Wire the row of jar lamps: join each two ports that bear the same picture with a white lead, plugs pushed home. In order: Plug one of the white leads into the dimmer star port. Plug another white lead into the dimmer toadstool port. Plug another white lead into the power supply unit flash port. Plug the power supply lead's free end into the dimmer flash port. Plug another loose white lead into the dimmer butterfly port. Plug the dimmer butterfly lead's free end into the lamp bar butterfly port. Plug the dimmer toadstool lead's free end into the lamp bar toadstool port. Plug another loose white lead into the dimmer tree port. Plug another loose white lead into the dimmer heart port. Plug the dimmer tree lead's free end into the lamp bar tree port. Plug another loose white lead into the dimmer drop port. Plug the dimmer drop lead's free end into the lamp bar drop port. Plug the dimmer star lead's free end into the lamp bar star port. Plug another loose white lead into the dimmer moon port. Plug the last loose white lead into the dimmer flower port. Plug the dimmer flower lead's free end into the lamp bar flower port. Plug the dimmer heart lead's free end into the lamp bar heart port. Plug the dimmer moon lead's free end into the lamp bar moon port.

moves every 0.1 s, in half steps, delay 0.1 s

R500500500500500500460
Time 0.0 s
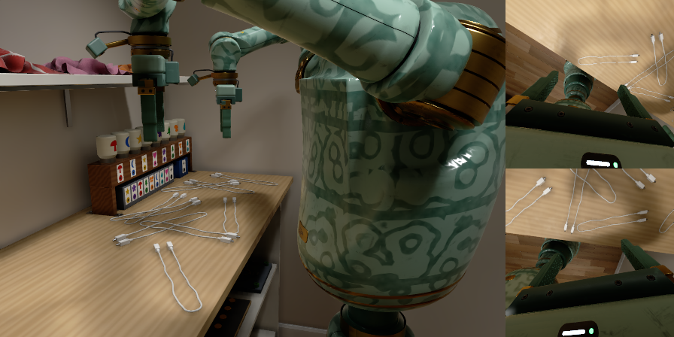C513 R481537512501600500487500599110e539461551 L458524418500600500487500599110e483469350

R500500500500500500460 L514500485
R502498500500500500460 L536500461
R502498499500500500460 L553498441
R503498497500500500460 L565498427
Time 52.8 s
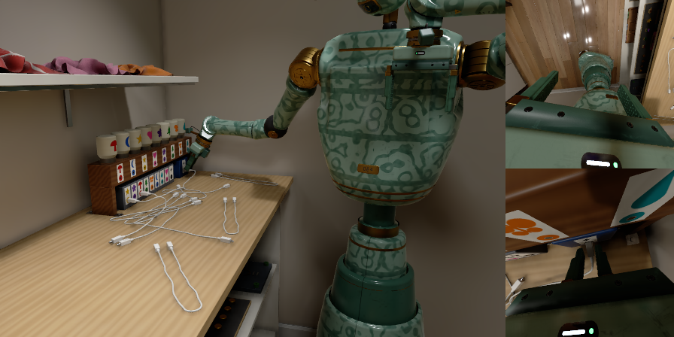C513 R428593658449586511523501597020e522544621 L588516463500600500417500555110e651466426

R520474462500522500500
R511486445500530500500
R505494435500536498500
R501500430499538498500
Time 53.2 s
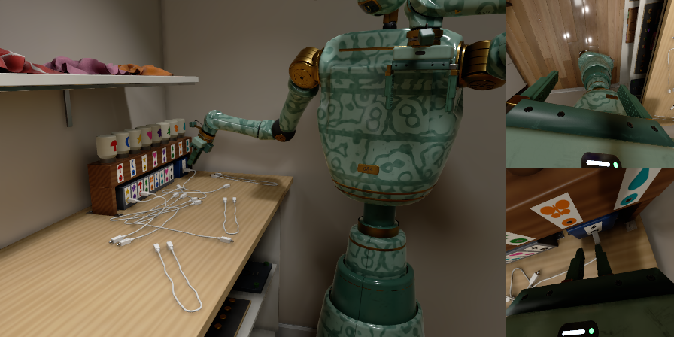C513 R432587650451585518536501593020e528548619 L588516463500600500417500555110e651466426

R497504427498540500500
R493506426500540500500
R489508425500540500500
R489512427499538498500
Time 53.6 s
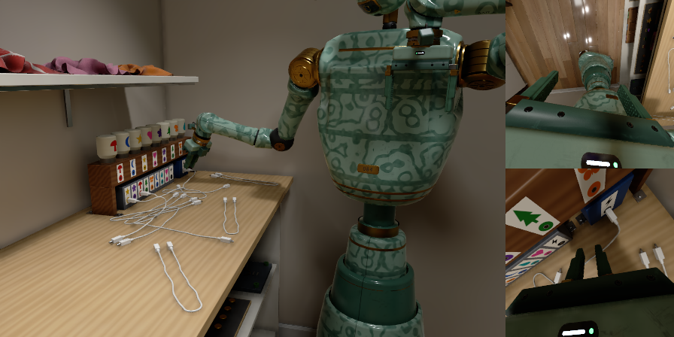C513 R432587635459586531562501578020e525555609 L588516463500600500417500555110e651466426

R489514427499538498500
R488514431498538500500
R487514435498538500500
R487516445500534500500
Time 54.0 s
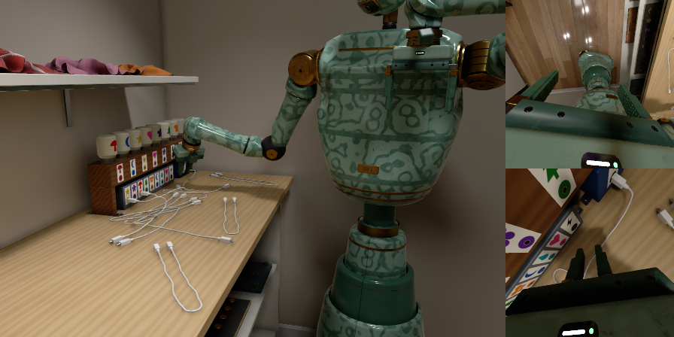C513 R429590620470586541582501558020e516560593 L588516463500600500417500555110e651466426

R486514455500528500500
R492508475500516500500
R498502493
hold
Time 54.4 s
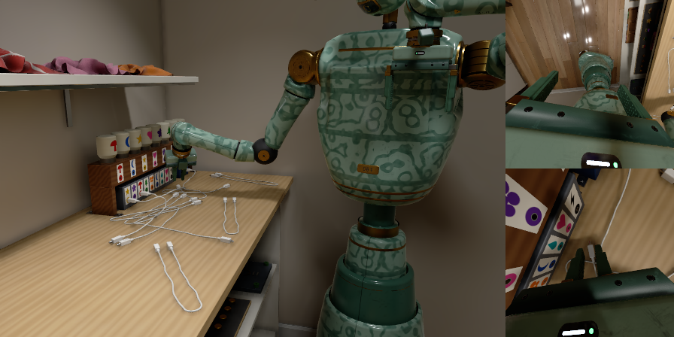C513 R427593610479586546592501540020e509560581 L588516463500600500417500555110e651466426

hold
R498512500498498500500
R496524499e501496515
R498526500
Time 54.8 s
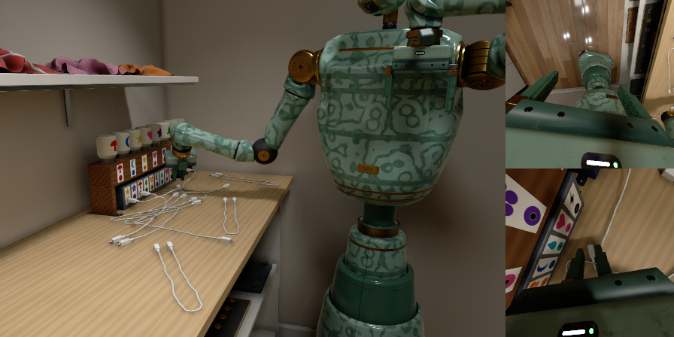C513 R427594610479587545592501540020e509560582 L588516463500600500417500555110e651466426

R500524502
R502518500
R500512500
hold
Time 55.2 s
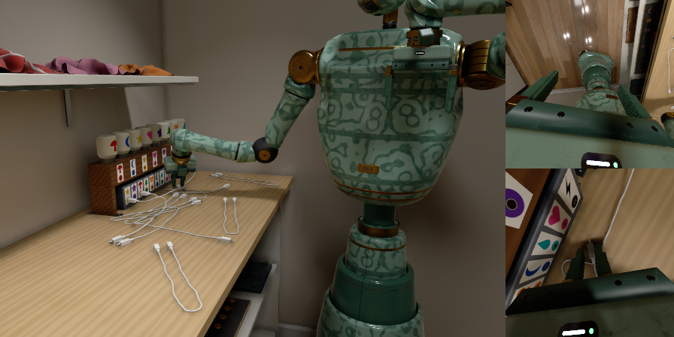C513 R426599610479587545592501540020e510560584 L588516463500600500417500555110e651466426

hold
hold
R502500500500500500479
hold
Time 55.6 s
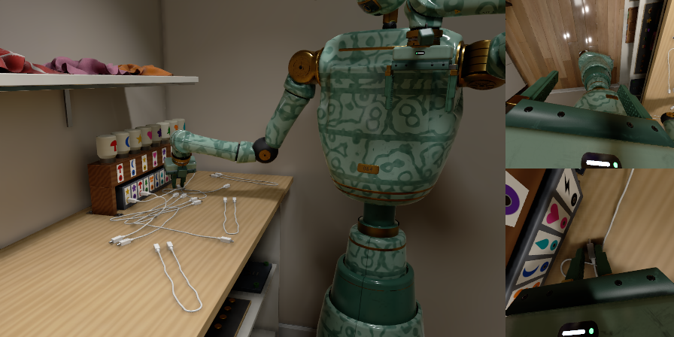C513 R426600610479587545592501540020e510560584 L588516463500600500417500555110e651466426

hold
hold
R500490500
R500470500
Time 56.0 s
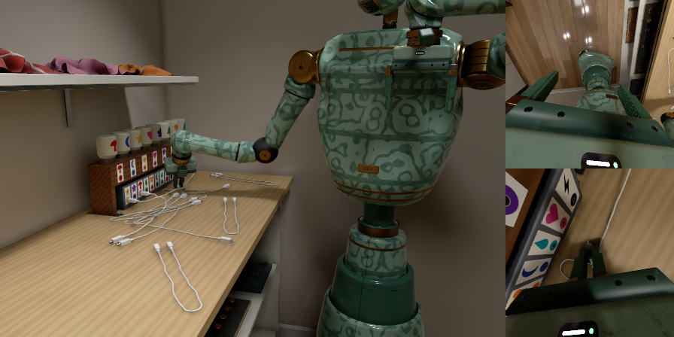C513 R426600610479587545592501540010e510560584 L588516463500600500417500555110e651466426

R500462502498494500500
R502468509500482500500
R506478518500474500500
R507484522500468500500
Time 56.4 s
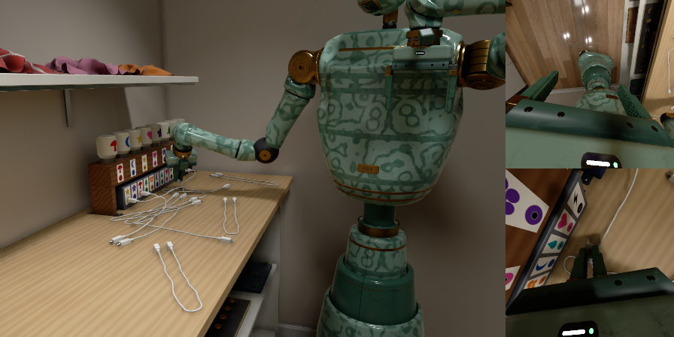C513 R427593612474587542586501551010e512560586 L588516463500600500417500555110e651466426

R505490524502464500500e531496557
R502494525502460500500
R502496527500460500500
R500500527498460501500
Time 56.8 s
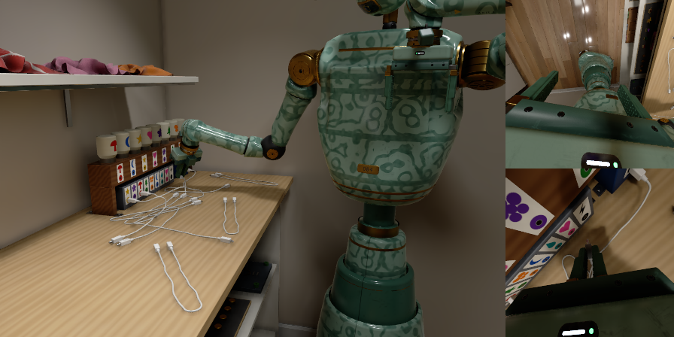C513 R427591616465587535571500570010e517560595 L588516463500600500417500555110e651466426

R497502528500462502500
R495504528500462502500
R494506525500462502500
R494510525500462500500
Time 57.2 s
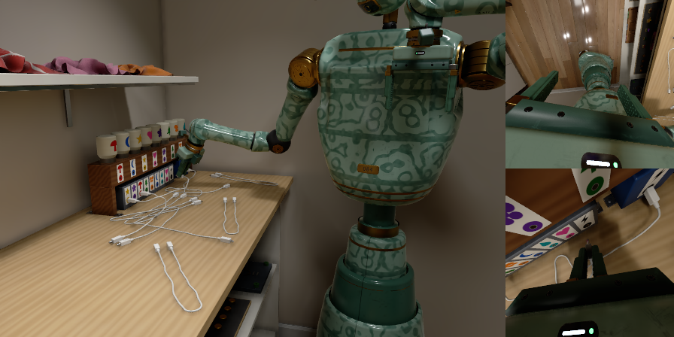C513 R427592622455586523548501588010e523556607 L588516463500600500417500555110e651466426

R493512521502464500500
R491510518501468502500
R493506513500478502500
R497504505
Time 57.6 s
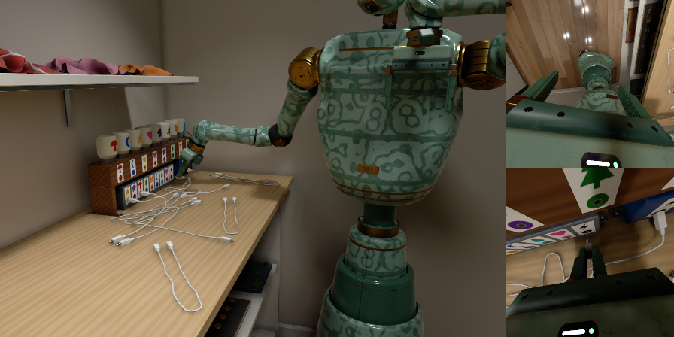C513 R425595626450586512524501597010e525551614 L588516463500600500417500555110e651466426

hold
R500500500
hold
R498498501
R491498502
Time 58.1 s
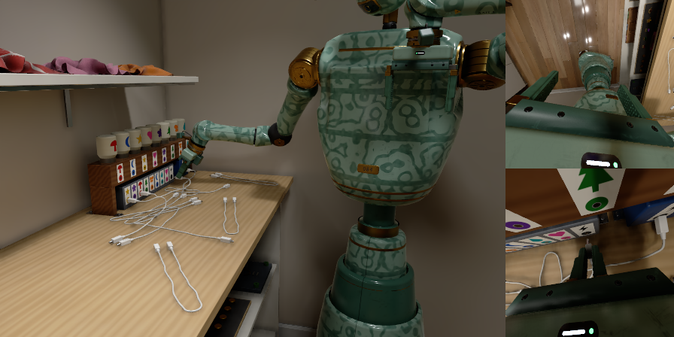C513 R425595627450586511523501597010e524550615 L588516463500600500417500555110e651466426

R487498503502500500500
R485498504
R485498504
R485498504
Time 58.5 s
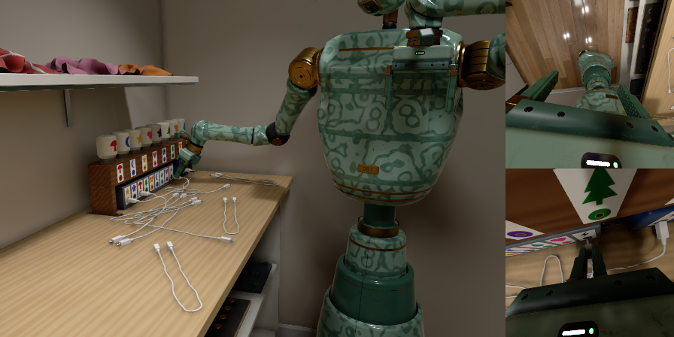C513 R422595627450586511523500597010e522549615 L588516463500600500417500555110e651466426

R483500504
R478500505
R476500505501502504500
R478500505
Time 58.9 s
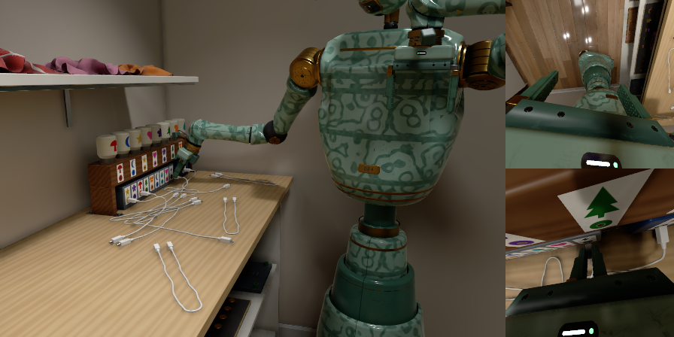C513 R421595628451587511522500597010e519548615 L589516463499600500417500555110e651466426

R489500503
R500500500
R504500499501500502500
hold
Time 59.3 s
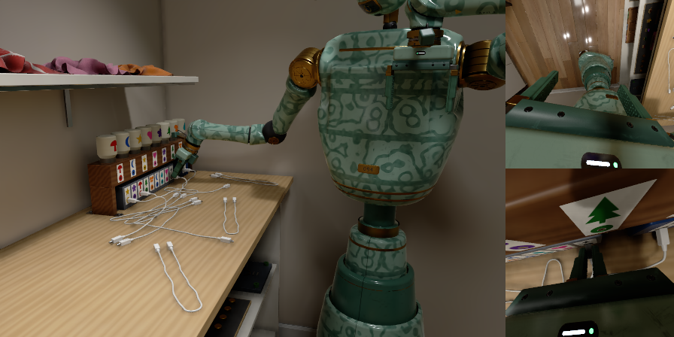C513 R420595628450586512523500597010e519549615 L588516463500600500417500555110e651466426

hold
R502500499500500500510
hold
hold
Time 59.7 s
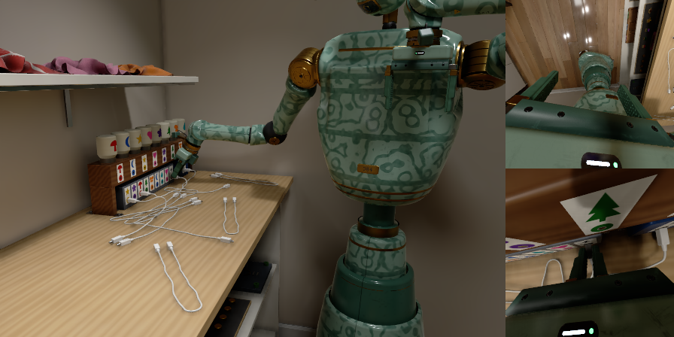C513 R420595628450586512523500597020e520549615 L588516463500600500417500555110e651466426

R502498500
R504496501
R513476499
R522458493500502500500
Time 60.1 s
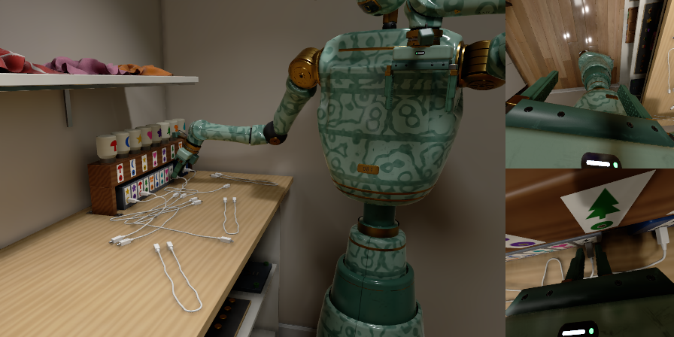C513 R420594628450586512523500597020e520549615 L588516463500600500417500555110e651466426

R522462485500516500500
R520478478500530500500
R515488473500536498500
R512492468500538498500
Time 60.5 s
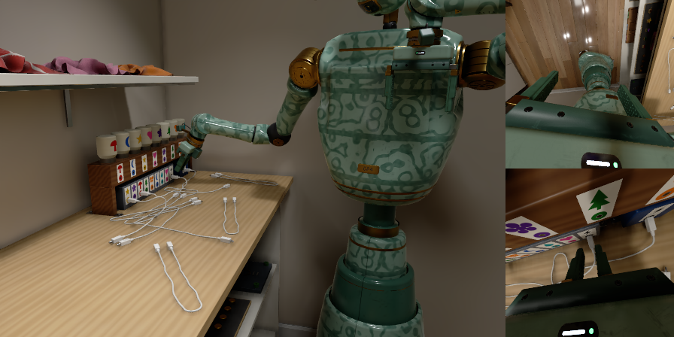C513 R425587625451586517534500594020e524551614 L588516463500600500417500555110e651466426

R512494466500540500500
R513496462500540500500
R512496460500538500500
R512496460498538500500
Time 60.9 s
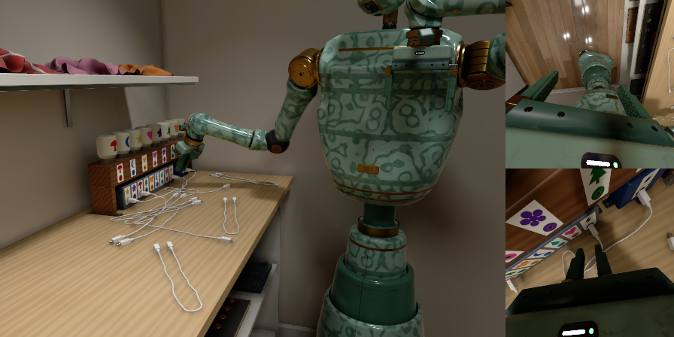C513 R428586618459586531559500580020e521556604 L588516463500600500417500555110e651466426

R510498459498538500500
R510500457500538500500
R508502457500538498500e475512434
R507504456500538498500e473506434
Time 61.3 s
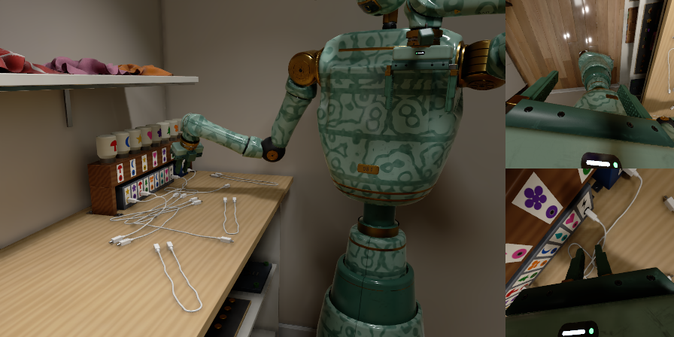C513 R430586609469586540580501560020e516561590 L588516463500600500417500555110e651466426

R505506456500538500500e471502431
R504508458500538500500
R502508459500538500500
R500510459500538500500
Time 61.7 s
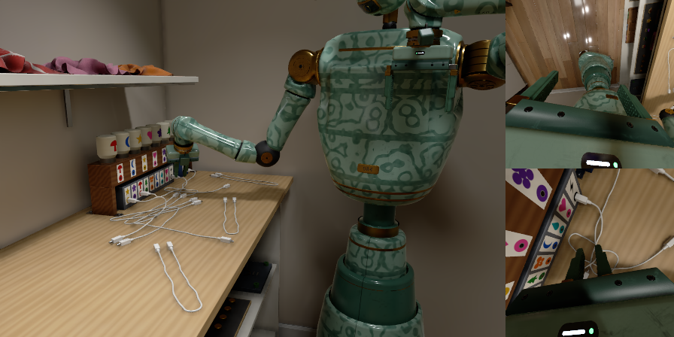C513 R431587600482586547594500535020e510562576 L588516463500600500417500555110e651466426

R499512461500538500500
R498514465500538500500
R496514466498538500500
R493514468498538500500
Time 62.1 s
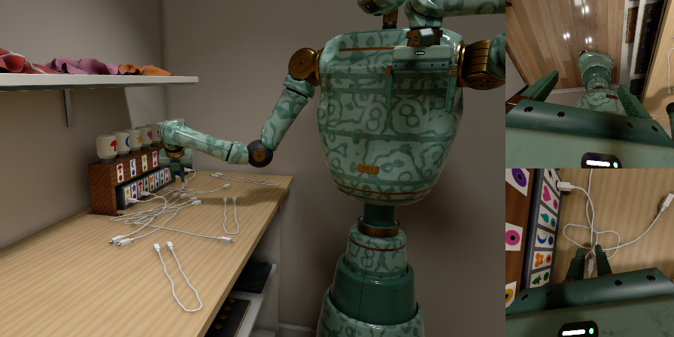C513 R431590590498586550600500503020e502557560 L588516463500600500417500555110e651466426

R495514470500538500500e466474471
R495512476500534502500e470476480
R497506487500520502500
hold
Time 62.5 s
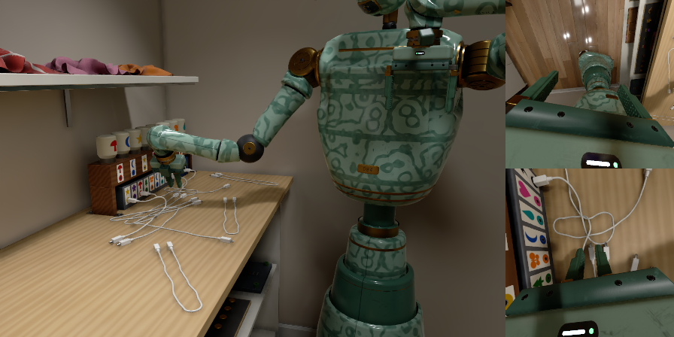C513 R430593585510587549598500478020e496553555 L588516463500600500417500555110e651466426

hold
R500500500500500500500
hold
hold
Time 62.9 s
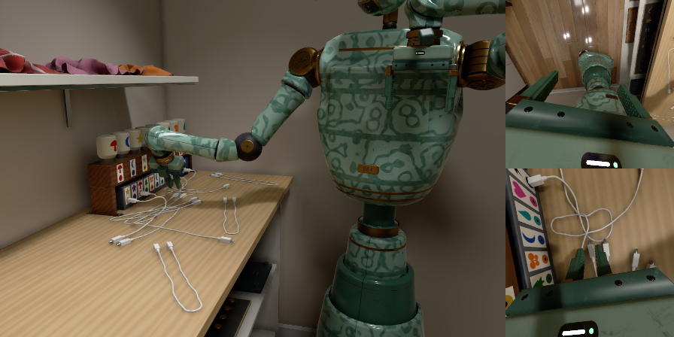C513 R429593584512587549597501475020e495552554 L588516463500600500417500555110e651466426

R501512502
R503526505
R501530502500498500500
R500524500
